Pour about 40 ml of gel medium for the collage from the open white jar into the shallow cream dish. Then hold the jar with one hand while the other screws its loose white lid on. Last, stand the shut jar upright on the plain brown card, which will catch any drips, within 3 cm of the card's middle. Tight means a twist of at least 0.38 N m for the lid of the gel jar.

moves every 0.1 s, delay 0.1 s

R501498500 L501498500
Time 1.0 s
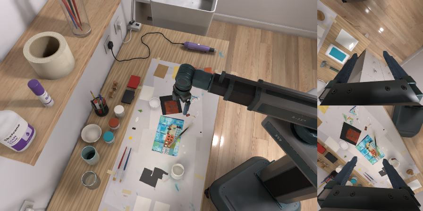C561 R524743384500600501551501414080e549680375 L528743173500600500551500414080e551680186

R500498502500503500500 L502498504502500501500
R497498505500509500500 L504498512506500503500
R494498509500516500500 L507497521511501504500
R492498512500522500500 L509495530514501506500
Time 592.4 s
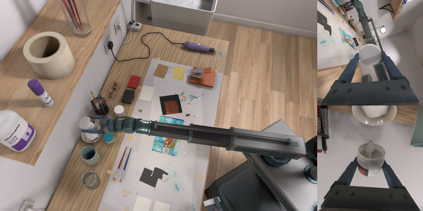C561 R402769374402517513487500401066e488758362 L554758282473500596525403507065e596758230

R517532496498500484500
R507507498499500496500
R486462504502500517500
R495488502501500505500
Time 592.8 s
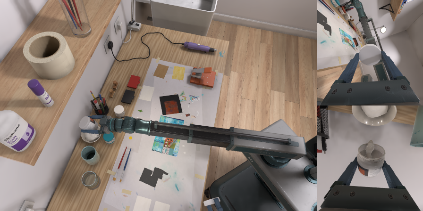C561 R402769374402517513487499401066e489758362 L554758282473500596525403507065e596758230

R517532496498500484500
R507507498499500496500
R486462504502500516500
R495488502501500505500
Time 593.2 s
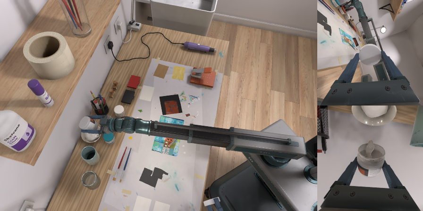C561 R402769374402517513487499401066e488758362 L554758282473500596525403507065e596758230

R517532496498500484500
R507507498499500496500
R486462504502500516500
R495488502501500505500
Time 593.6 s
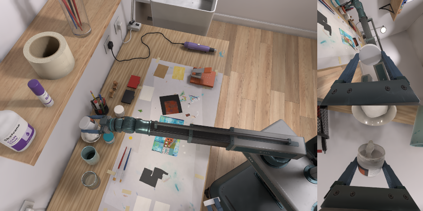C561 R402769374402517513487499401066e488758362 L554758282473500596525403507065e596758230

R517532496498500484500
R507507498500500496500
R486462504502500516500
R495488502501500505500
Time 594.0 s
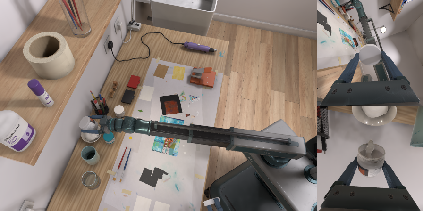C561 R402769374402517513487500401066e488758362 L554758282473500596525403507065e596758230

R517532496498500484500
R507506498499500496500
R486462504502501517500
R495488502501500505500
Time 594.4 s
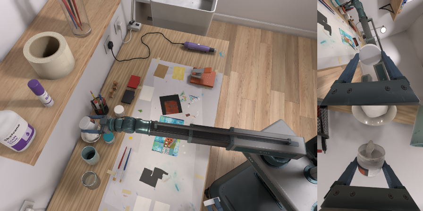C561 R402769374402517513486499401066e489758362 L554758282473500596525403507065e596758230

R517532495498500484500
R507507498499500496500
R486463504502500516500
R495488502501500505500
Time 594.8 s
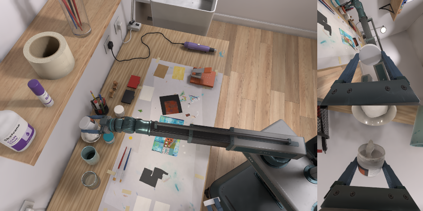C561 R402769374402517513487499401066e488758362 L554758282473500596525403507065e596758230

R517532496498500484500
R507506498500500496500
R485460504502500517500
R488476503501500510500
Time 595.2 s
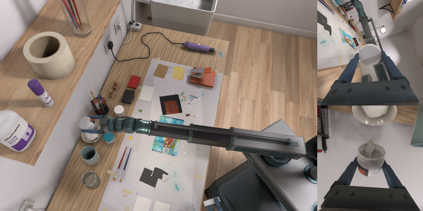C561 R402769374402516513487500401066e488758362 L554758282473500596525403507065e596758230

R506517499499500491500
R512525497499500487500
R507511498499500494500
hold
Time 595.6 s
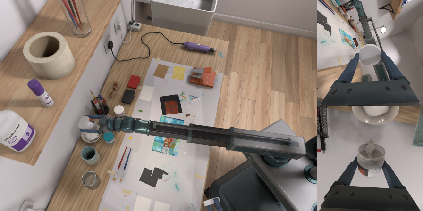C561 R404775374404526513487500401066e489758362 L554758282473500596525403507065e596758230

R501498500
hold
hold
hold
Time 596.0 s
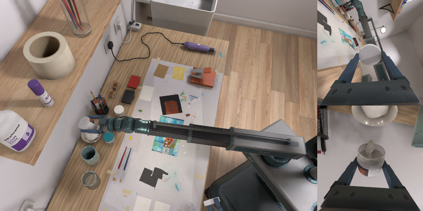C561 R404775374404526513487500401066e489758362 L554758282473500596525403507065e596758230

hold
hold
hold
hold
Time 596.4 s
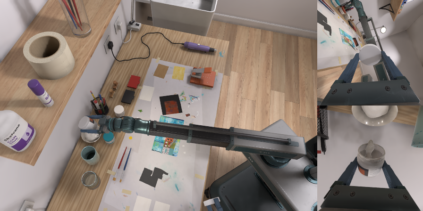C561 R404775374404526513487500401066e489758362 L554758282473500596525403507065e596758230

hold
R492474502502500511500
R488460503503500518500
R504498499500500500500
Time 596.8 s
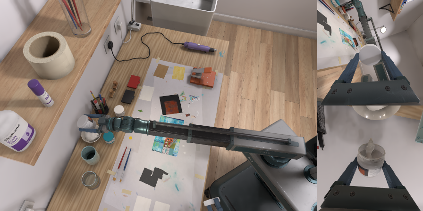C561 R401767374402514513487500401066e488758362 L554758282473500596525403507065e596758230

R522539494497500481500
R508509498499500495500
R486463504502500516500
R495488502501500505500
